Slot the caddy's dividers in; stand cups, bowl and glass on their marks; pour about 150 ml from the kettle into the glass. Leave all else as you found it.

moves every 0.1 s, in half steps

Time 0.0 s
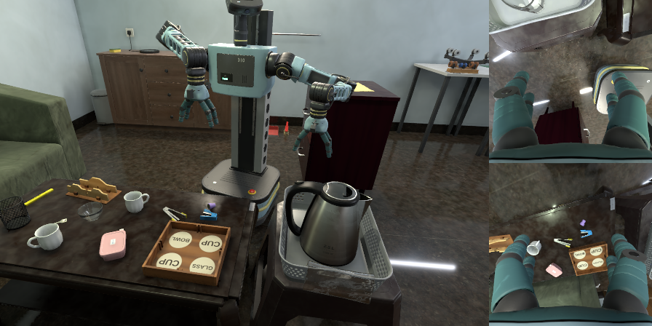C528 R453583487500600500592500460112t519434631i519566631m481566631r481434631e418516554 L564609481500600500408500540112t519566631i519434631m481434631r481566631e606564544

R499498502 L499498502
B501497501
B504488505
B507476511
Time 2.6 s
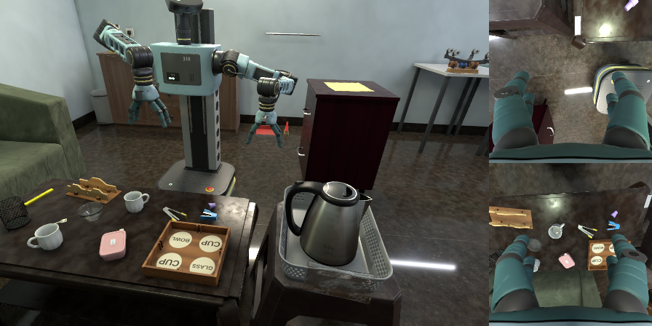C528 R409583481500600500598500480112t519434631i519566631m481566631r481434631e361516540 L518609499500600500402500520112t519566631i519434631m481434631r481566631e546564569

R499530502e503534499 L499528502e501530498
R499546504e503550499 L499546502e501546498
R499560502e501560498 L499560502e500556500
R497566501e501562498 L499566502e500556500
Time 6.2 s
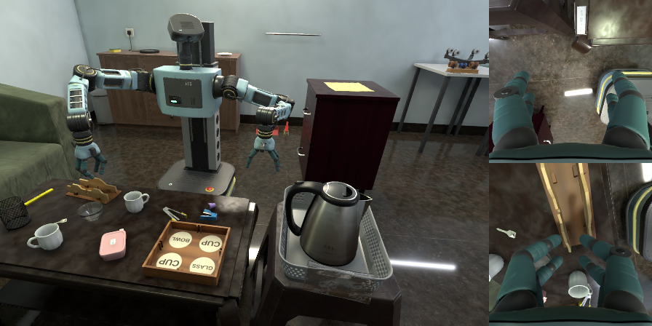C528 R339642486501600500548500588024t519480631i519520631m481520631r481480631e319560554 L518637499500600500402500520112t519566631i519434631m481434631r481566631e546592569

R418534507499458502500
R431530506500464500500
R455520504
R477510504500488500500
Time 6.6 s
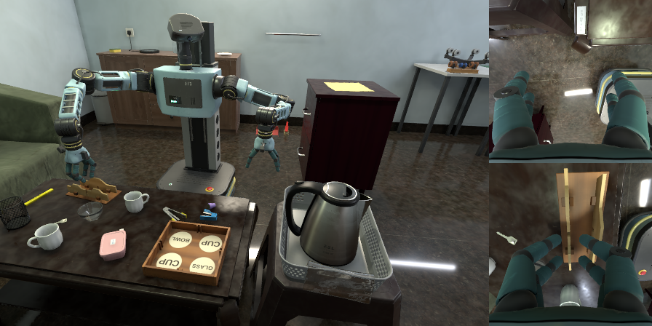C528 R329647486501600501531499595024t519480631i519520631m481520631r481480631e315564556 L518637499500600500402500520112t519566631i519434631m481434631r481566631e546592569

hold
hold
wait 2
R501516498497500501500t500504499i500495499m500495499r500505499
R501536496t500514495i500480492m500480492r500520492e504528491
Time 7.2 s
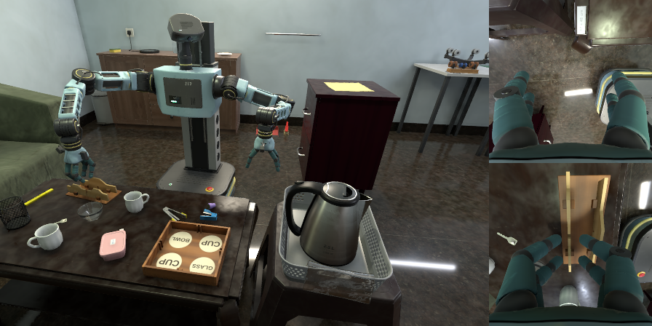C528 R328648486500600500530500595023t519480631i519519631m481519631r481481631e315564556 L518637499500600500402500520112t519566631i519434631m481434631r481566631e546592569

R501558496t500505499i500492498m500492498r500508498e506540490
R501568498t500514494i500479490m500479490r500521490e508548486
R500564500t500495503i500508504m500508504r500492504e509540486
R499554502m500509504r500491504
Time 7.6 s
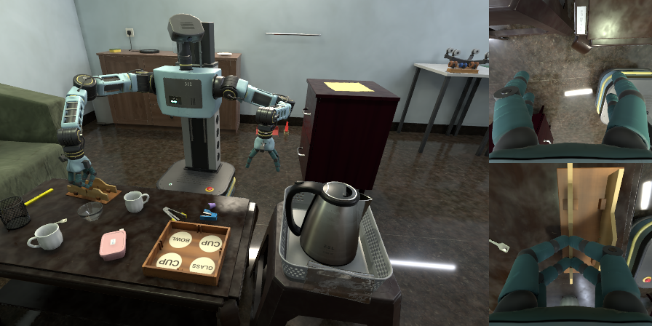C528 R329658486500600500530500595000t519491628i519505626m481507627r481493627e316571554 L518637499500600500402500520112t519566631i519434631m481434631r481566631e546592569

R499540502t500493503 L499500502
R499530502
hold
Ri500501500
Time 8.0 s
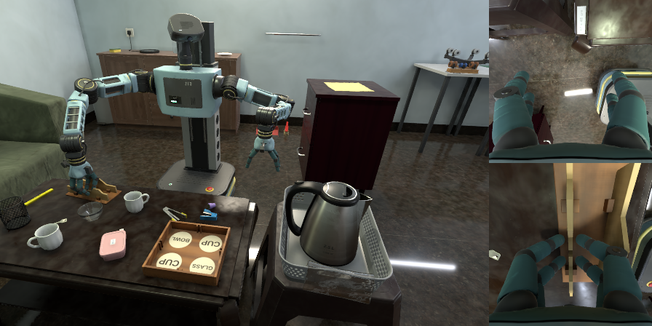C528 R328664486500600500530500595015t519484631i519516631m481515631r481485631e317574553 L518637499500600500402500520112t519566631i519434631m481434631r481566631e546592569

hold
hold
R499500502
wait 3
Rt500505500i500495500m500495500r500505500
hold
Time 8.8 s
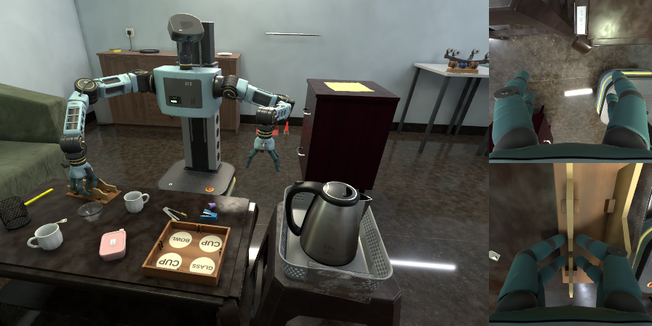C528 R328664486500600500530501595011t519486631i519514631m481514631r481486631e317574553 L518637499500600500402500520112t519566631i519434631m481434631r481566631e546592569

Rt500505500i500495500r500505500
Rt500505500i500495500m500495500r500505500
Rt500505500i500495500m500495500r500505500
Rt500503500i500497500m500495500r500505500
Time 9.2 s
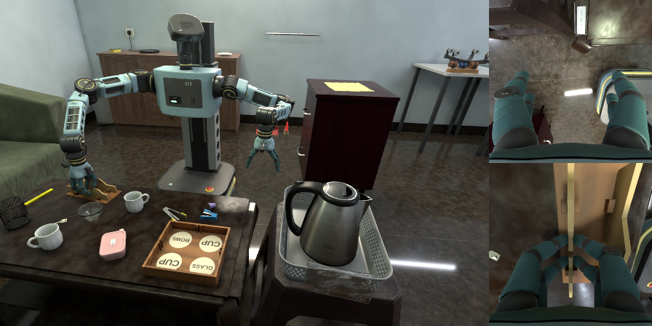C528 R328664486500600499530501595003t519491632i519510632m481510632r481490632e317574553 L518637499500600500402500520112t519566631i519434631m481434631r481566631e546592569

Rt500510495i500483492m500484492r500516492
Rt500521487i500467478m500468478r500531478
R499500502t500529479i500458464m500459464r500541464
Rt500527481m500460466r500540466
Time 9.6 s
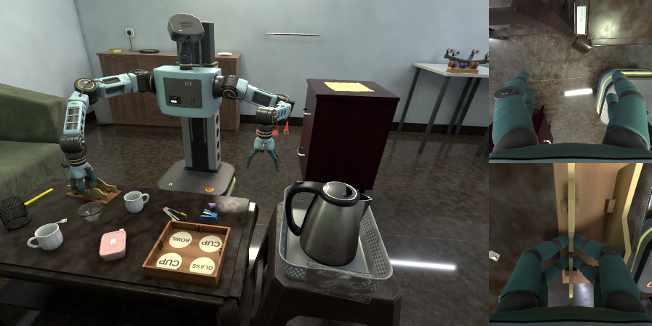C528 R328664486500600500530500595000t519493630i519508631m481508631r481493630e317574553 L518637499500600500402500520112t519566631i519434631m481434631r481566631e546592569

R499488502i500460466r500539467
R499466502
R499440502
R499414502
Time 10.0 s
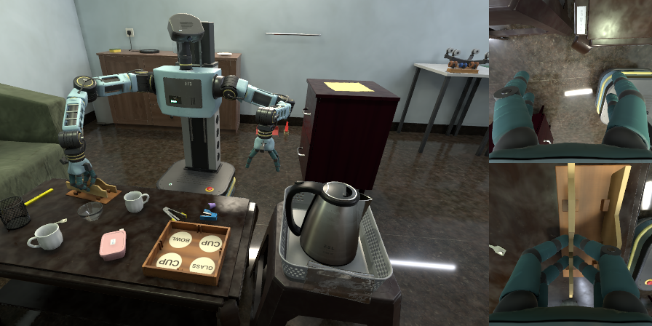C528 R328658486500600499530501595000t519493630i519508631m481508631r481493630e316572554 L518637499500600500402500520112t519566631i519434631m481434631r481566631e546592569

R499408502
R501418503
R499442502
R500468500
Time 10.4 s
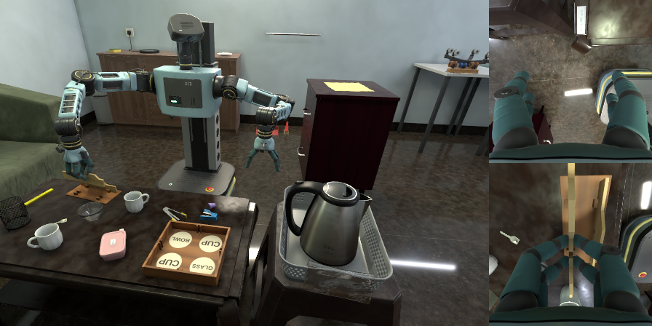C528 R328645486500600499530501595000t519493630i519508631m481508631r481493630e314566557 L518637499500600500402500520112t519566631i519434631m481434631r481566631e546592569

hold
hold
R499498502
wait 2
B503505505
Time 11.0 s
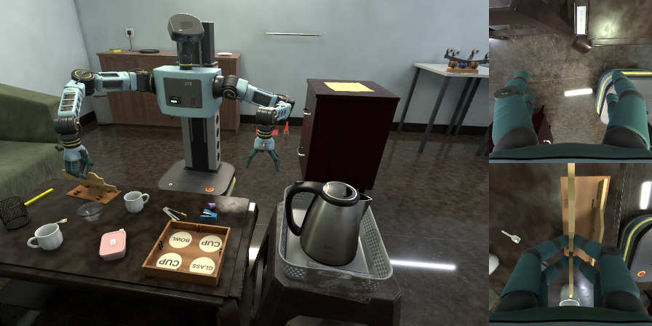C528 R328645486500600499530501595000t519493630i519508631m481508631r481493630e314565557 L518637499500600500402500520112t519566631i519434631m481434631r481566631e546592569

B508513514
B513523524
B518532533
B522541542
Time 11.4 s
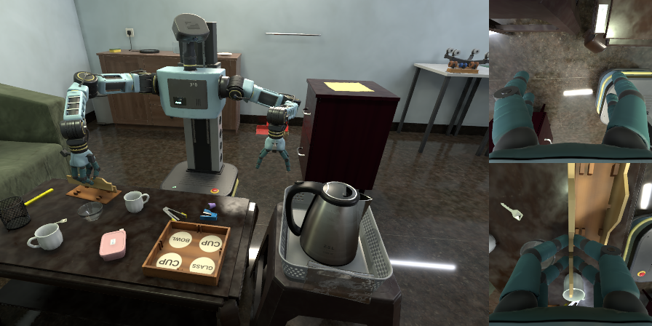C528 R344645473500600499524501597000t519493630i519508631m481508631r481493630e325565543 L532637499500600500401500514112t519566631i519434631m481434631r481566631e556592570

B525547549
B528553554
B530556558
Rt500526483m500460465 B531559561
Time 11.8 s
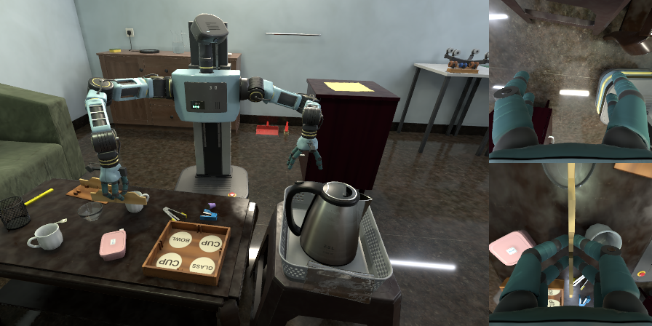C528 R386645446500600500508500600000t519493630i519508631m481508631r481493630e357565513 L568637501500600500400500498112t519566631i519434631m481434631r481566631e580592576

B531559562
B530558560
B529555557
B527551553
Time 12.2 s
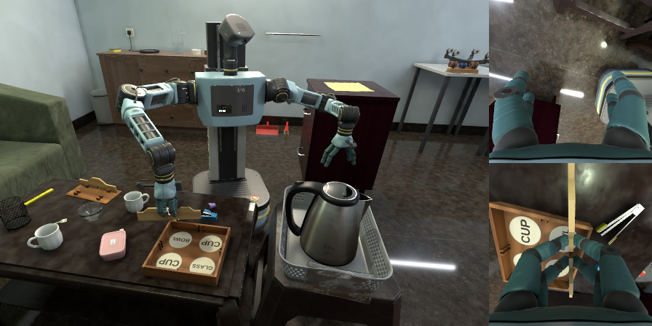C528 R439645424500600500490500599000t519493630i519508631m481508631r481493630e398565484 L608637511500600500402500480112t519566631i519434631m481434631r481566631e606592587

B524545547
B521538540
B517529531
B511520521
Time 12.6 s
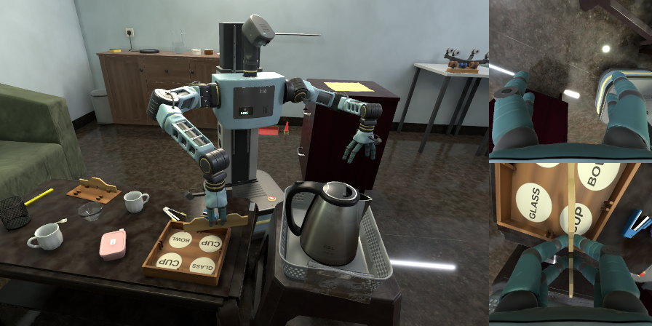C528 R477645415500600500478500597000t519493630i519508631m481508631r481493630e428565470 L634637523499600500405499468112t519566631i519434631m481434631r481566631e622592598

B506511511
hold
hold
hold
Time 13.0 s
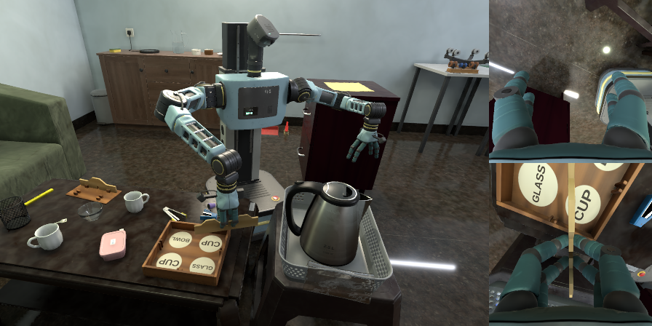C528 R483645414500600500476500597000t519493630i519508631m481508631r481493630e433565468 L637637525500600500406500466112t519566631i519434631m481434631r481566631e625592599

hold
hold
hold
hold
R475506497500508500500
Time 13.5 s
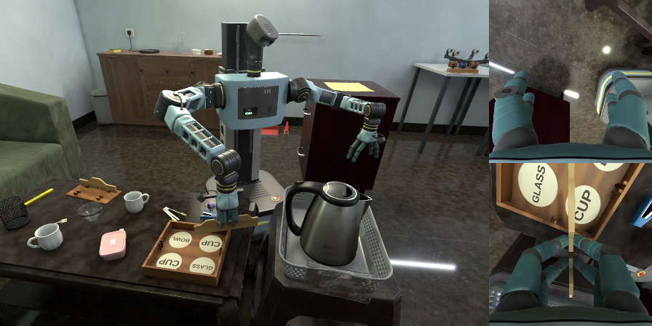C528 R483645414500600500476500597000t519493630i519508631m481508631r481493630e433565468 L637637525500600500406500466112t519566631i519434631m481434631r481566631e625592599

R450512491500518500500
R418522484502530501500
R398528480503538499500
R386532478503544499500
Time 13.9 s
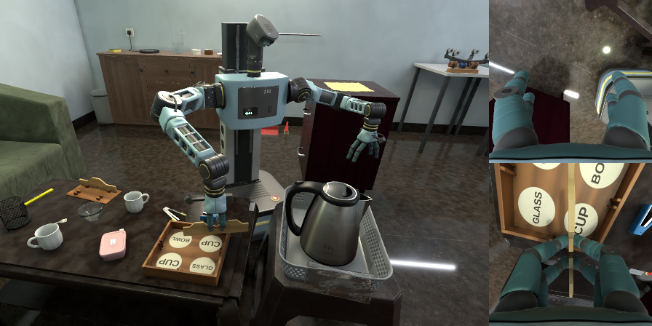C528 R472648412500600500490500599000t519493630i519508631m481508631r481493630e428567469 L638637525500600500406500466112t519566631i519434631m481434631r481566631e625592599

R385532477502544501500t500525484i500460465r500539466
R400528481502538501500
R422522485501530503500
R452512490
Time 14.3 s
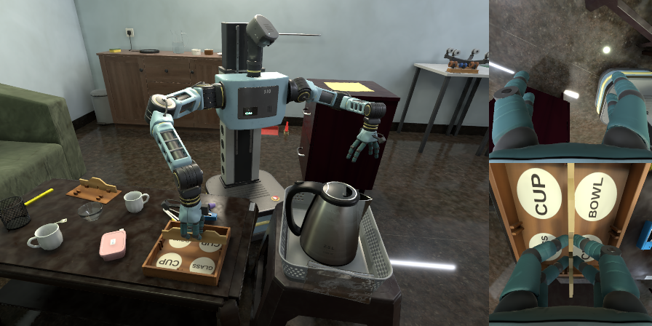C528 R455653408501600502512498599000t519493630i519508631m481508631r481493630e423570471 L637637525500600500406500466112t519566631i519434631m481434631r481566631e625592599

hold
hold
hold
hold
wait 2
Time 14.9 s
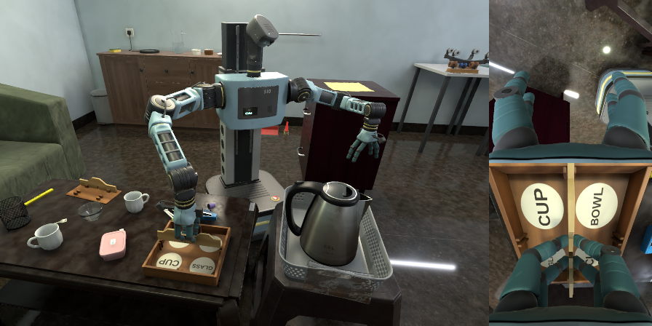C528 R452654407500600502516498599000t519493630i519508631m481508631r481493630e422571472 L637637525500600500406500466112t519566631i519434631m481434631r481566631e625592599

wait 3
R502498501499500497500
R503500499500500496500
R503504499
R502508501
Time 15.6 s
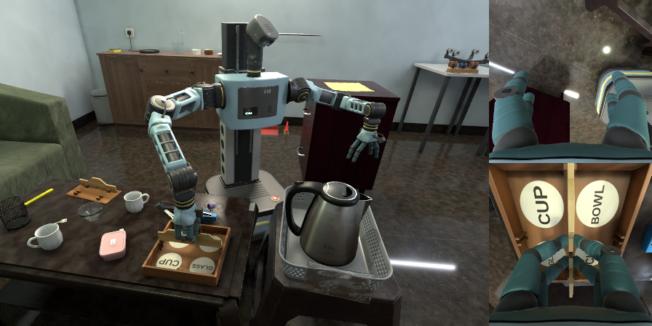C528 R452654407502600502516498599000t519493630i519508631m481508631r481493630e422571472 L637637525500600500406500466112t519566631i519434631m481434631r481566631e625592599

R502512501501500498500
R499514502
R499514502
R499514502
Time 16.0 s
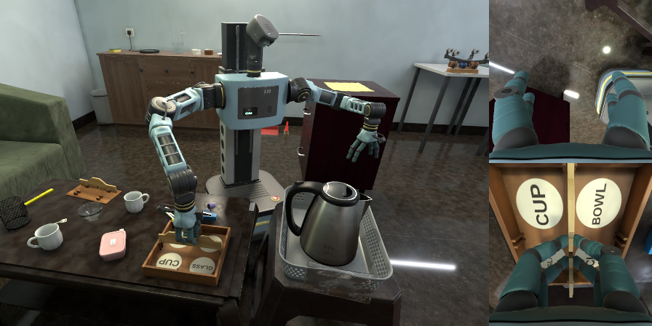C528 R453656407502600502516497599000t519493630i519508631m481508631r481493630e423573471 L637637525500600500406500466112t519566631i519434631m481434631r481566631e625592599

R500514500m500460464
R499514502
R499516502
R499516502
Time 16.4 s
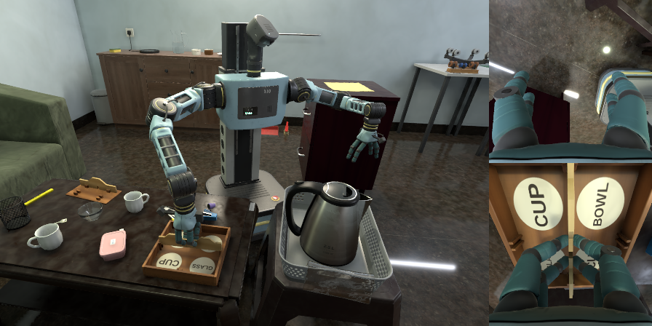C528 R453658407503600502516498599000t519493630i519508630m481508631r481493630e423574471 L637637525500600500406500466112t519566631i519434631m481434631r481566631e625592599

R500518500
R500518500
R502518501
R499516502
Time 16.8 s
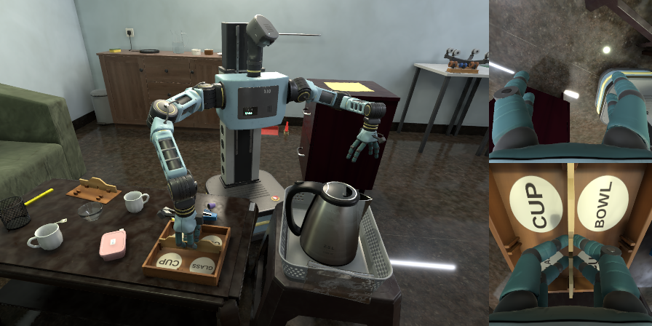C528 R453661407503600502516498599000t519493630i519508631m481508631r481493630e424575471 L637637525500600500406500466112t519566631i519434631m481434631r481566631e625592599

R499516502
R499516502
R500518500
R500518500
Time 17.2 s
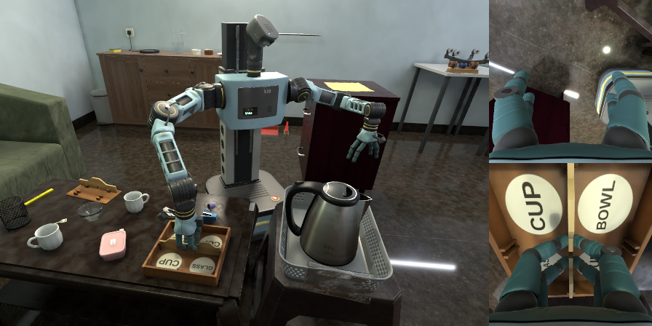C528 R453663407503600502516498599000t519493630i519508631m481508631r481493630e425576470 L638637525500600500406500466112t519566631i519434631m481434631r481566631e625592599

R500518500
R499516502t500524485
R499514502
hold
